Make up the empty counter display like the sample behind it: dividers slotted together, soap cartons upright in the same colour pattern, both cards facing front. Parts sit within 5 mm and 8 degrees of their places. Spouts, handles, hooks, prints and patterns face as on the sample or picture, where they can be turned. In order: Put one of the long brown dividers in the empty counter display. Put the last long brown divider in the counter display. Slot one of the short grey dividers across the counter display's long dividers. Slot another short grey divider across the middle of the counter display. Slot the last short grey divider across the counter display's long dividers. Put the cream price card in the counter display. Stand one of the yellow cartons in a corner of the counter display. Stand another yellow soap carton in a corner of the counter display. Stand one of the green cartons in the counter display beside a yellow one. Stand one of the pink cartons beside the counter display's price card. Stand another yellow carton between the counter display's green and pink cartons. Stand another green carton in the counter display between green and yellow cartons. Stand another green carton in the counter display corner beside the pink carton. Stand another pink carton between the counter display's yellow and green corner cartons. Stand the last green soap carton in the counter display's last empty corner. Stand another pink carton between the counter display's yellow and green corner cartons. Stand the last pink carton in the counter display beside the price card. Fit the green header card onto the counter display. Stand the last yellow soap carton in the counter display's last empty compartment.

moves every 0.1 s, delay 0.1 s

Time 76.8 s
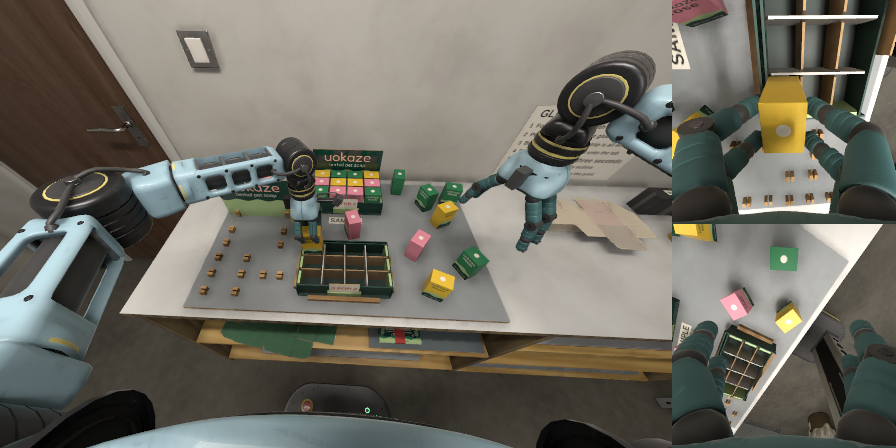C550 R580579320500600500545500411112t519434631i519566631m481566631r481434631e623543259 L486620341504600494494494400034t518524631i519474631m481475631r481525631e420556301 E503550

L503518494
L501517496503500502500
L500516498
L499513498
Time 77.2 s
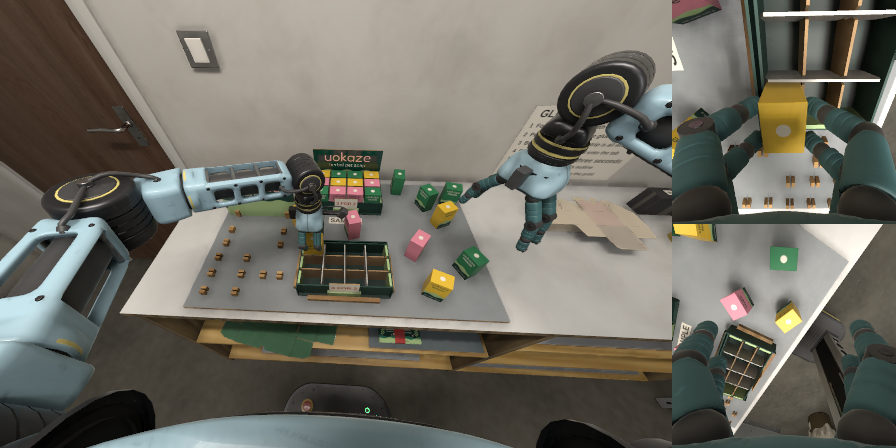C550 R580579320500600500545500411112t519434631i519566631m481566631r481434631e623543259 L487626339500600499494499400034t518524631i519474631m481475631r481525631e422557301 E503550

L499509499
hold
hold
hold
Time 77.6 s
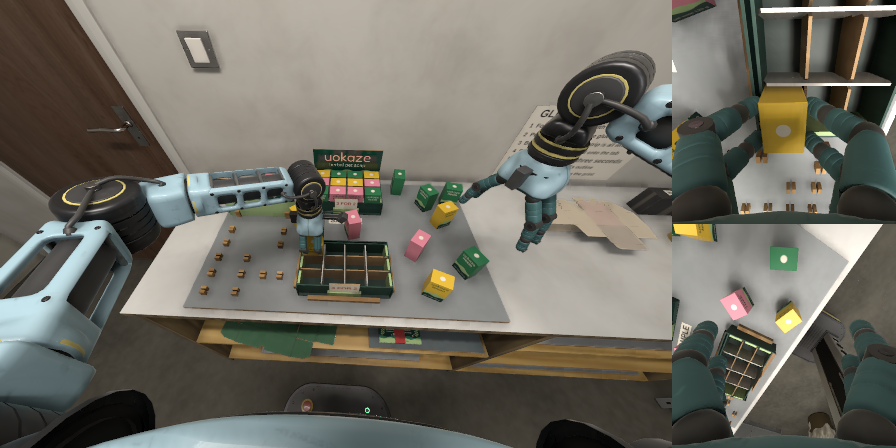C550 R580579320500600500545500411112t519434631i519566631m481566631r481434631e623543259 L487629339499600500494500400034t518524631i519474631m481475631r481525631e422559301 E503550

hold
R490493492500505500500t500512500i500488500m500488500r500512500 L499500499t500495499i500509498m500509498r500492498
R482490485500511500500 Lt500499500i500499500m500499500r500499500
R473497478500518500500t500511500i500489500m500489500r500511500 L499498498t500502500i500498500m500498500r500502500
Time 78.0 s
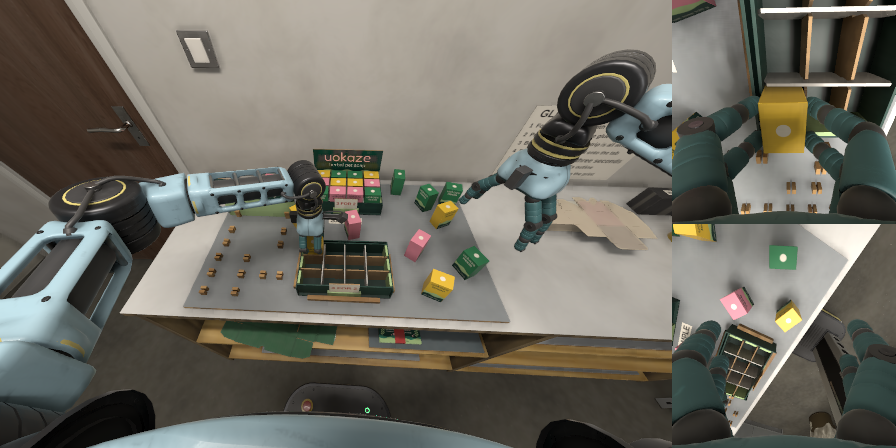C550 R579578319500600500543500410104t519440632i519561632m481561632r481439632e623543259 L487629340499600500494500400034t518524631i519474631m481475631r481525631e422559301 E503550

R471510476500522500500t500510499i500490499m500490499r500510499 L499496498t500504500i500496500m500496500r500504500
R476526481500525500500t500511500i500490500m500490500r500510500 L499487499t500511500i500490500m500490500r500511500
R483537486500525500500t500511500i500489500m500489500r500511500 L500476499t500512500i500489500m500489500r500511500
R491543492500526500500t500505500i500489500m500489500r500511500 L500461499500497500500t500508500i500493500m500492500r500508500
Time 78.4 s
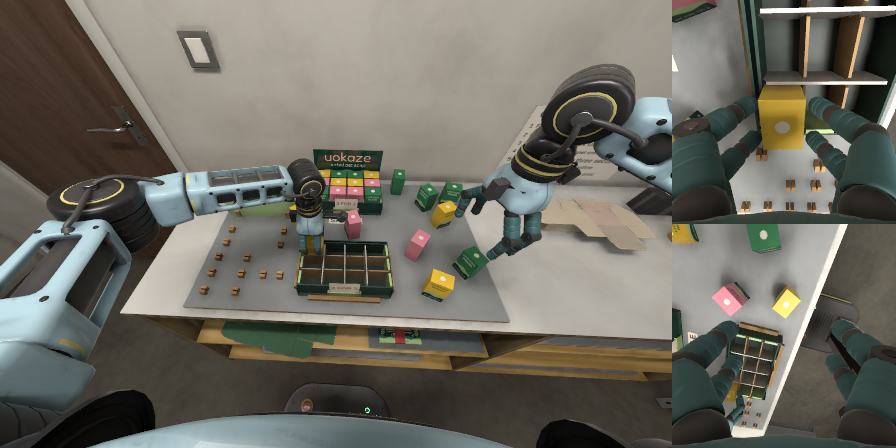C550 R571582313500600500520500402078t519454631i519548631m481548631r481452631e623543259 L487627339499600500494500400048t518532631i519467631m481468631r481532631e422558301 E503550

R495546495500525501500t500505500i500496500m500496500r500504500 L499449499500493500500
R498547497500525501500t500504500i500496500m500496500r500504500 L497440499500489500500m500499500r500501500
R498547497500525500500i500495500m500495500r500505500 L492436497500486500500e492470497
R499548498500525500500t500513498i500479497m500479497r500521497 L482437495499485500500
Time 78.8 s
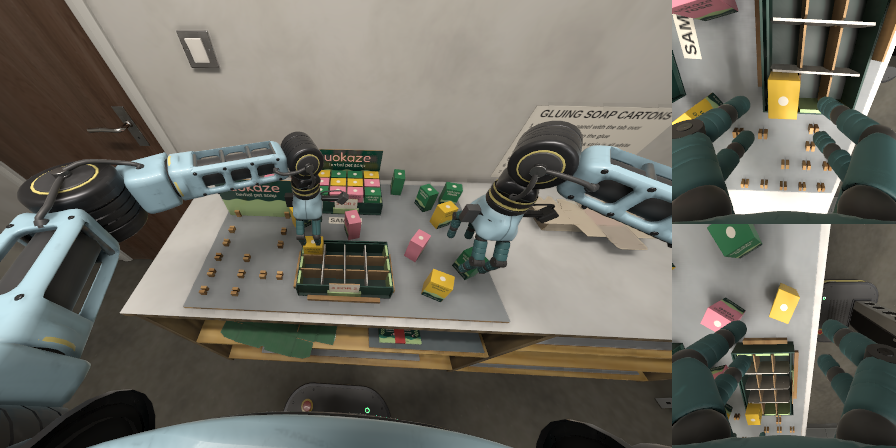C550 R569597312500600500491500400064t519460631i519541631m481541631r481459631e624547258 L486611339500600500502500400058t518537631i519463631m481463631r481537631e420553301 E503550

R499549498500525500500t500506499i500492499m500492499r500508499 L470442492499484500500
R499548499500523500500t500499500i500503500m500503500r500497500e499509503 L456454489499483500500
R499544498500520500500t500494501e498510503 L446466487500482500500
R499531499500513500500e498505504 L438480485500482500500
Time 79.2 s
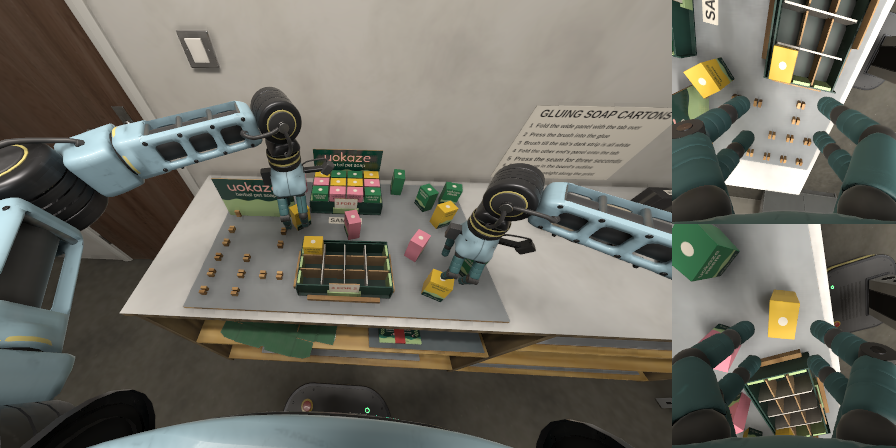C550 R569613311500600499465499406052t519465631i519533631m481533631r481467631e624552258 L477593337500600500520500402058t518537631i519463631m481463631r481537631e413544298 E503550

Ri500503500m500503500r500497500e499504502 L434490484499482500500
R499505499501502500500t500499500 L432496483499482500500
L431499483499481500500
L431500483499481501500
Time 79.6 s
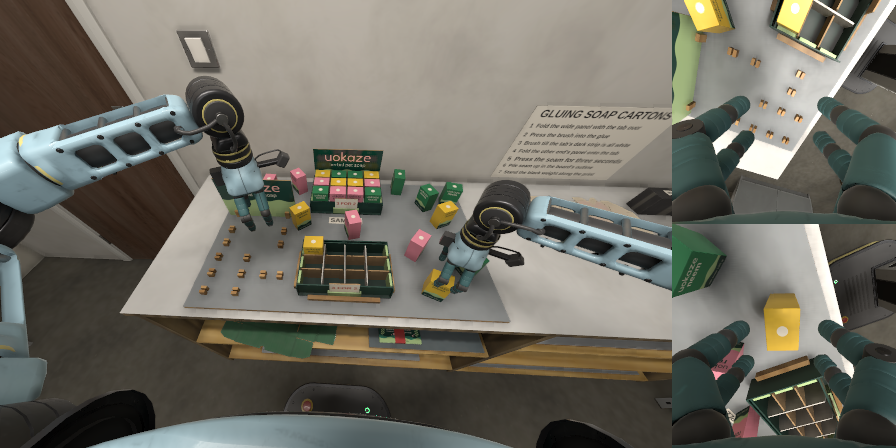C550 R569619311500600500457500410059t519462631i519538631m481538631r481462631e624553259 L456589333501600500539500408058t518537631i519463631m481463631r481537631e398543287 E503550

L432500483499482501500
L432501483499482501500
L432501483500483501500
L432501483500483501500
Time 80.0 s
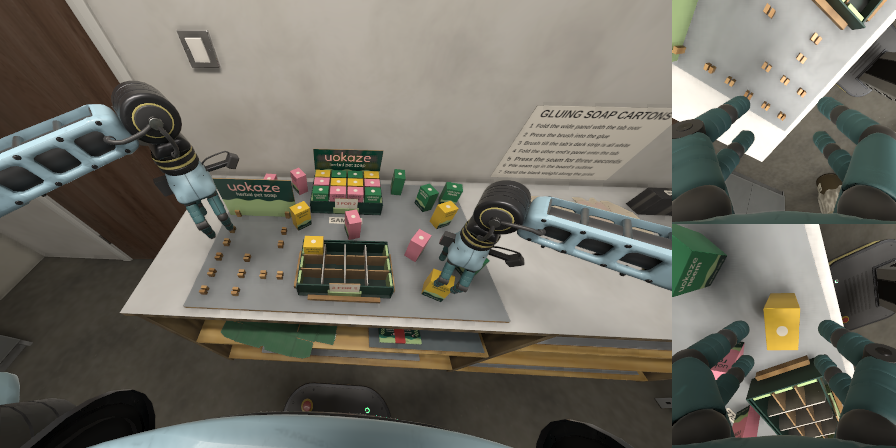C550 R569619312500600500457500410060t519462631i519538631m481538631r481462631e624553259 L435589328501600500557500418058t518537631i519463631m481463631r481537631e385545273 E503550

L434501484500485501500
L444506486499487501500
L457511488499490501500
L474511492
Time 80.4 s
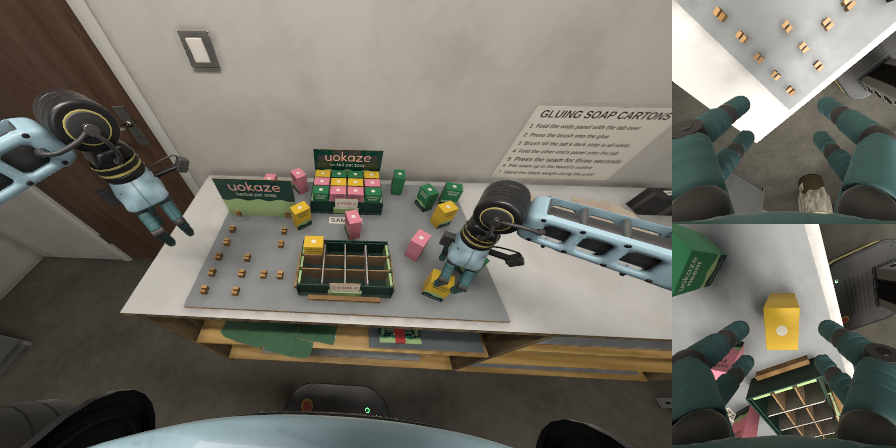C550 R570619312500600500457500410060t519462631i519538631m481538631r481462631e624553259 L415590323501600500570500428058t518537631i519463631m481463631r481537631e379548258 E503550

L487506496500497500500
hold
hold
hold
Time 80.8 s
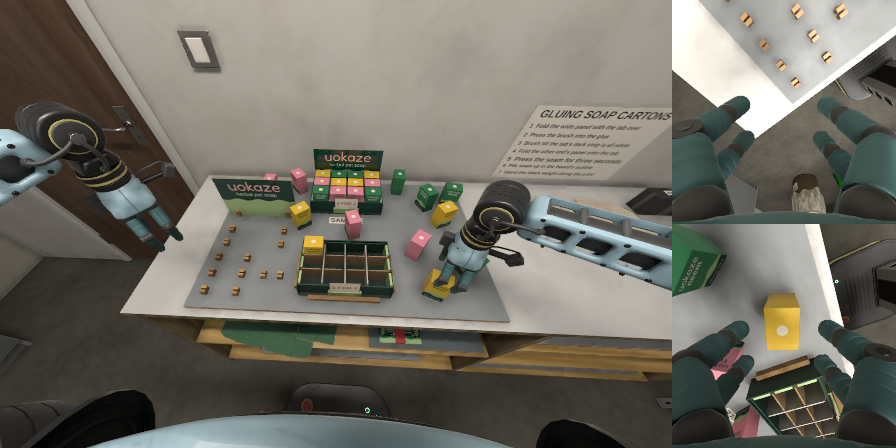C550 R569619312500600500457500410060t519462631i519538631m481538631r481462631e624553259 L410593322501600500572499431058t518537631i519463631m481463631r481537631e377549253 E503550

hold
hold
hold
R500500498
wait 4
R502508500t500505500i500495500m500495500r500505500
R503517500
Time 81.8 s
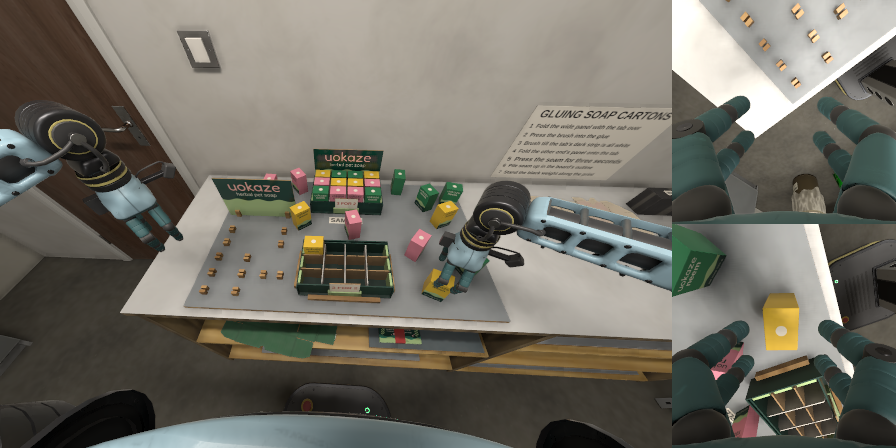C550 R569619311500600500457500410060t519462631i519538631m481538631r481462631e624553259 L410593322501600500572499431058t518537631i519463631m481463631r481537631e377549253 E503550

R503524500t500505500i500495500m500495500r500505500
R502525500t500505500i500495500m500495500r500505500
R501521500t500505500i500495500m500495500r500505500
R500516499t500505500i500495500m500495500r500505500
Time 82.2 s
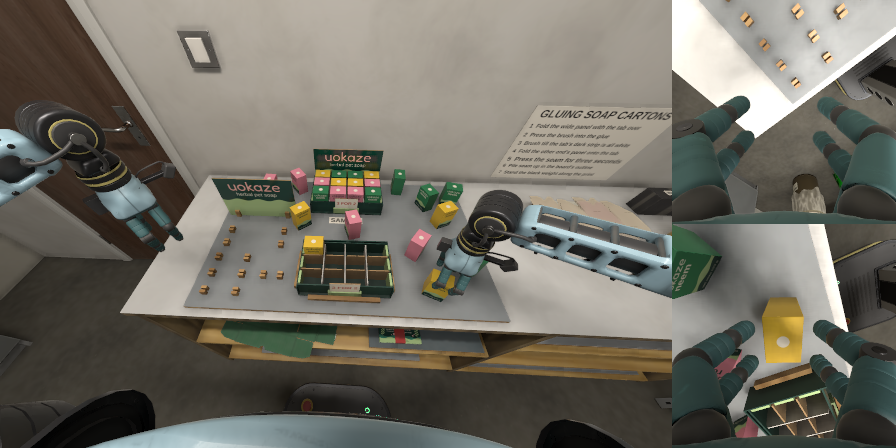C550 R570625312500600500457500410049t519468631i519533631m481533631r481467631e624555260 L410593322501600500572499431058t518537631i519463631m481463631r481537631e377549253 E503550

Rt500505500i500495500m500495500r500505500
Rt500505500i500495500m500495500r500505500
Rt500505500i500495500m500495500r500505500
Rt500499500i500498500m500495500r500505500
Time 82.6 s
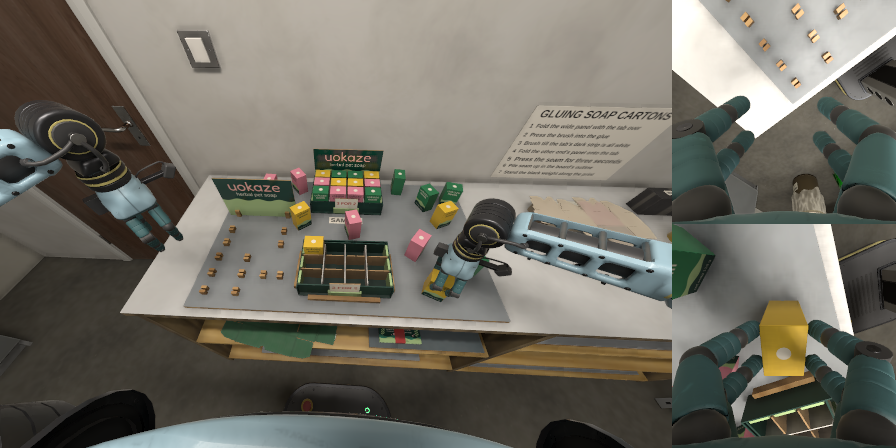C550 R570630312500600500457500410038t519474631i519527631m481527631r481473631e624556260 L410593322501600500572499431058t518537631i519463631m481463631r481537631e377549253 E503550

Rt500503499i500496499m500496499r500504499
R501496499t500507498i500489497m500490497r500510497
R501486499t500512497i500483495m500484495r500516495
R499473500500499500500i500482495m500483495r500517495
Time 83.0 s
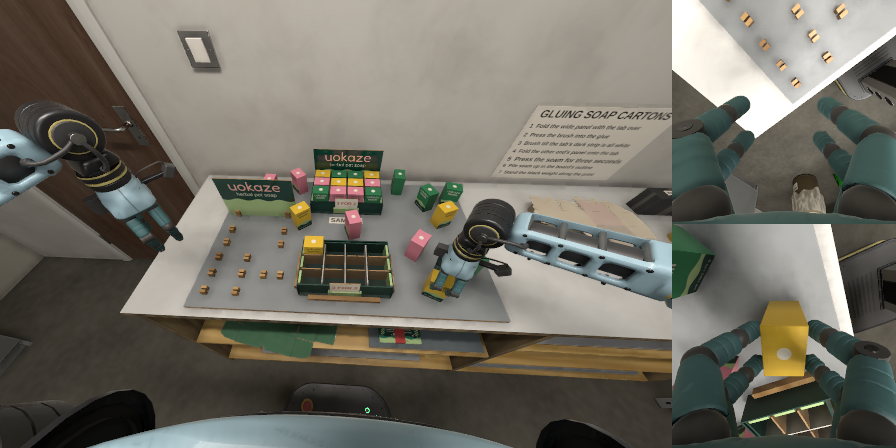C550 R570629312500600500457500410036t519475631i519526631m481526631r481474631e624556260 L410593322501600500572499431058t518537631i519463631m481463631r481537631e377549253 E503550

R492459504500495500500t500511497
R483450510500491500500
R468455521500487500500
R454467530500485500500
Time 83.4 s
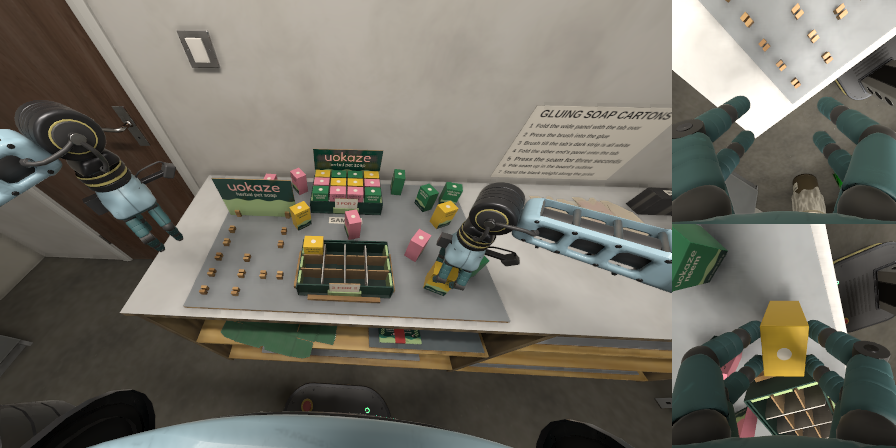C550 R568619313500600500461500408034t519476631i519526631m481525631r481475631e623554261 L410592322500600500572499431058t518537631i519463631m481463631r481537631e377549254 E503550

R444482537500483500500e460493556
R440492539500483500500
R438497539501483500500
R440500538501484500500
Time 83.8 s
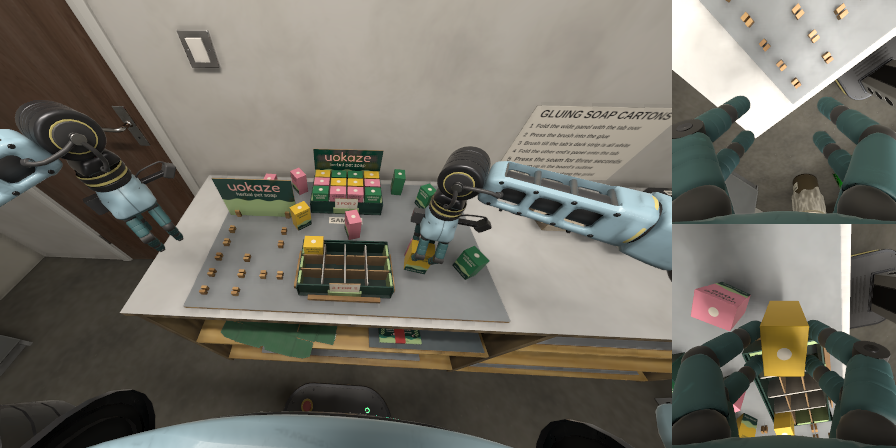C550 R552611324501600499477499403034t519476631i519526631m481525631r481475631e612551277 L410593322500600500572499431058t518537631i519463631m481463631r481537631e377549253 E503550

R448505532501486501500
R459510525501489501500
R475510515
hold
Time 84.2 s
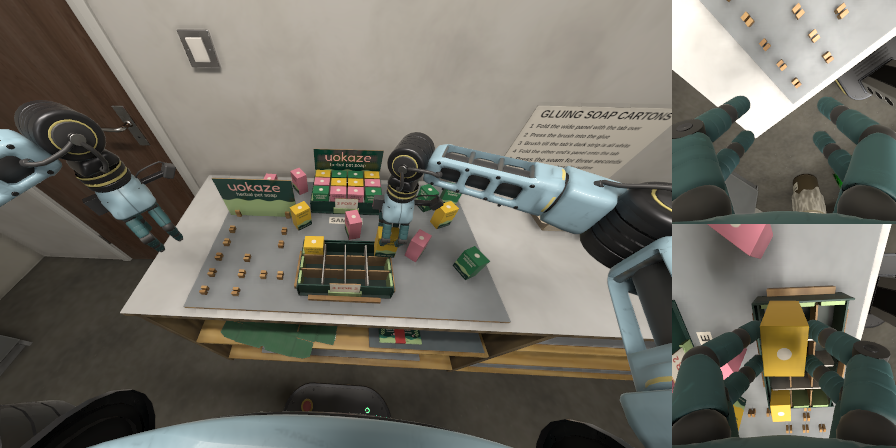C550 R535612335501600499494499400034t519476631i519526631m481525631r481475631e596552290 L410593322501600500572499431058t518537631i519463631m481463631r481537631e378549253 E503550

R498502502
R501500500
hold
hold
